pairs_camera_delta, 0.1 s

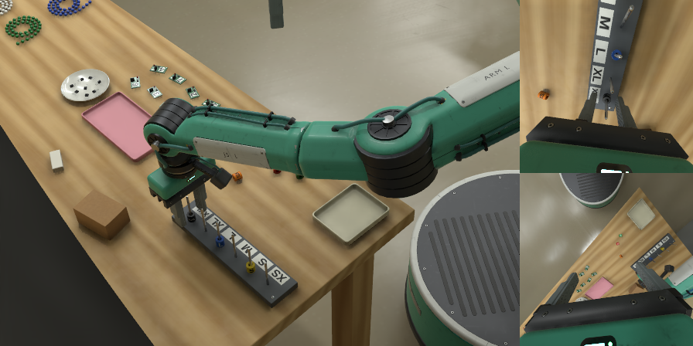R 21 -282 1300, 8 68 73, 9 73 -68, 110. L -122 68 1413, 7 67 74, -74 54 -41, 36. Camera 1104, -7 -68 -73

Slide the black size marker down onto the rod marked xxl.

R: position x=+0 y=+0 z=+0 rotation rx=+0.0 ry=-0.1 rz=+0.1 | L: position x=-3 y=-23 z=-26
